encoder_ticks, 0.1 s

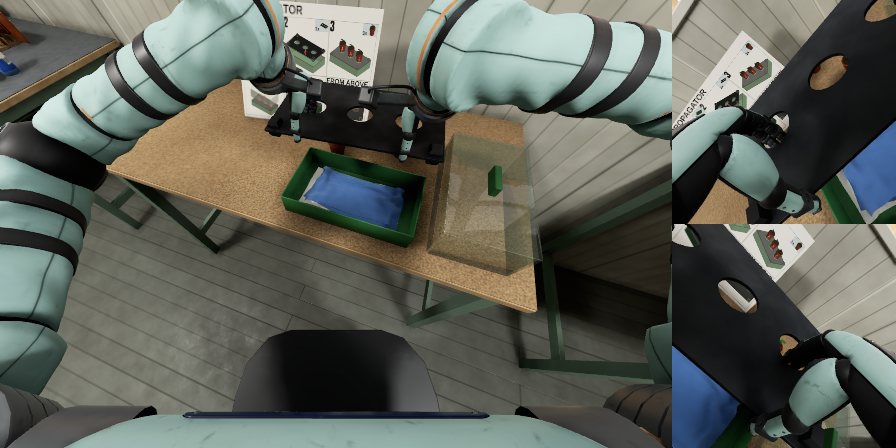R joints 96 58 -62 123 111 -128 143, 482 -118 225, 0 0 -100, 96 -27 0, 62, tips 13 3 105, 18 78 107, 4 77 105. L joints 84 45 -46 109 95 -114 94, 533 65 224, 0 0 -100, -96 27 0, 61, tips 13 -2 105, 18 -75 106, 3 -76 106. Torso joints 195. Base. Head 0 50. Camera 160 6 497, 49 0 -87, 0 -100 0
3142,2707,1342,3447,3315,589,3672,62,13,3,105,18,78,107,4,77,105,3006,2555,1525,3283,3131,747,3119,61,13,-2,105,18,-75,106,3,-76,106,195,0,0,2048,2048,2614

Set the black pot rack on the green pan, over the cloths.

3137,2708,1345,3445,3310,591,3667,47,14,19,104,18,72,107,3,68,104,3007,2551,1524,3277,3128,748,3115,47,13,-17,105,17,-64,106,3,-71,105,194,-3,3,2054,2048,2614
